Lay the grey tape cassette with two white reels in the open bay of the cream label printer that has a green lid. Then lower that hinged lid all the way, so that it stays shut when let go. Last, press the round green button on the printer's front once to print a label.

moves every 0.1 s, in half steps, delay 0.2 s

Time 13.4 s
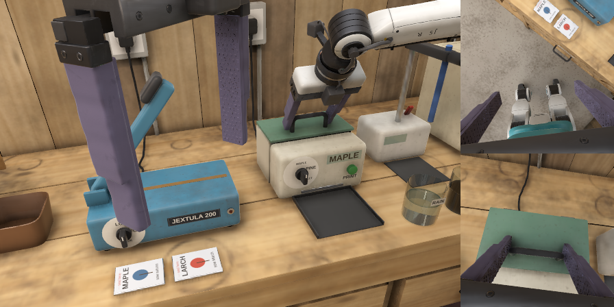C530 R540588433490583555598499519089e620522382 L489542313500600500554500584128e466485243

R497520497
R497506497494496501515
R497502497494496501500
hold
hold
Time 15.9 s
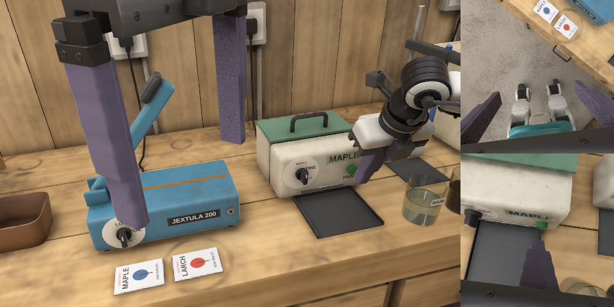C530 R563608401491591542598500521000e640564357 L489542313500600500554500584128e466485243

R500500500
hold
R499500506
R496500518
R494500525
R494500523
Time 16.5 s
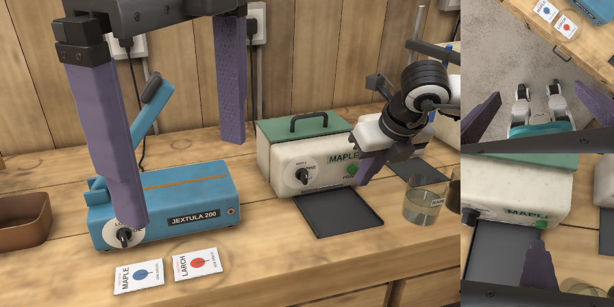C530 R563608401491591542598500521000e640564357 L489542313500600500554500584128e466485243

R497500520
R498500518
R497500514
hold
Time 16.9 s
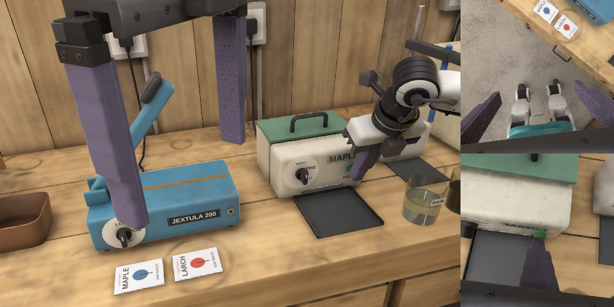C530 R562608406491591541598500521000e639563359 L489542313500600500554500584128e466485243

hold
hold
R502500490
R506496475502500500519
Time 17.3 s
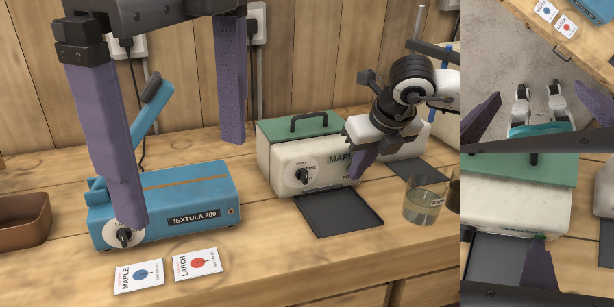C530 R562608407491591541598500521000e639562360 L489542313500600500554500584128e466485243

R508480459498500500500
R505458454496500499540
R500436465494500499540
R496422483492500498540e481456545
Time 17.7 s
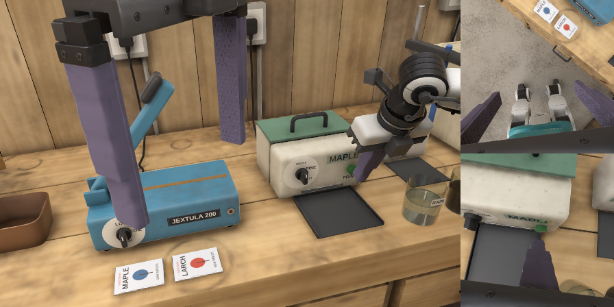C530 R563605401491591540598500521000e640564358 L489542313500600500554500584128e466485243

R494422490491500496540e485440552
R496432493493500496540e483442543
R497452495494500499524e488462526
R497472497
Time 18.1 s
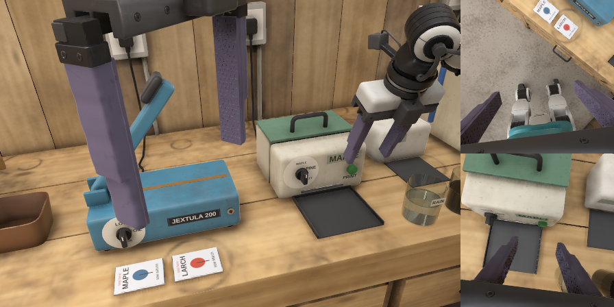C530 R562589397492593536598500521077e637556366 L489542313500600500554500584128e466485243

R498486500
hold
hold
hold
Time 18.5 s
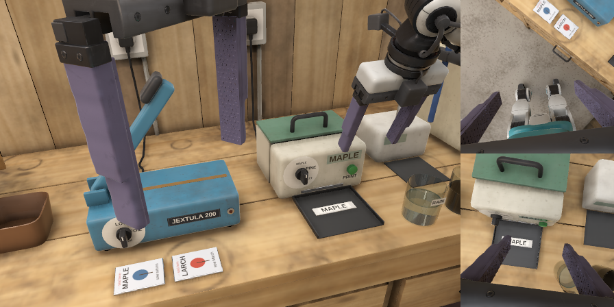C530 R562583396493594534598500521091e635551370 L489542313500600500554500584128e466485243

hold
hold
hold
hold
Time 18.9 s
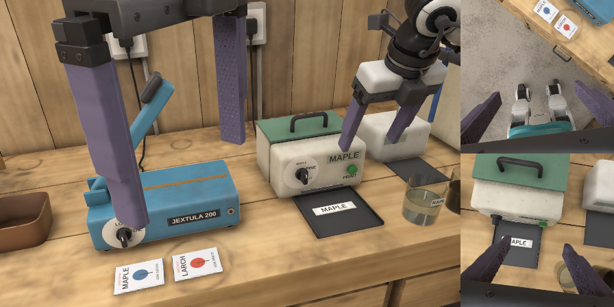C530 R562583396493594534598500521091e635551370 L489542313500600500554500584128e466485243

hold
hold
hold
hold
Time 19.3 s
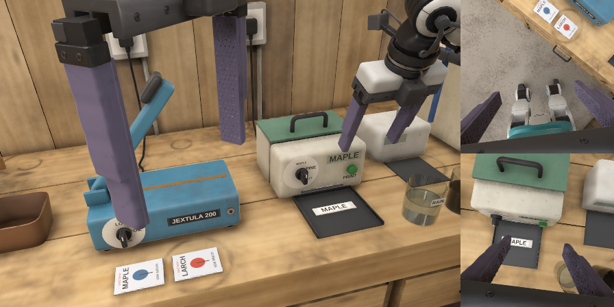C530 R562583396493594534598500521091e635551370 L489542313500600500554500584128e466485243

done
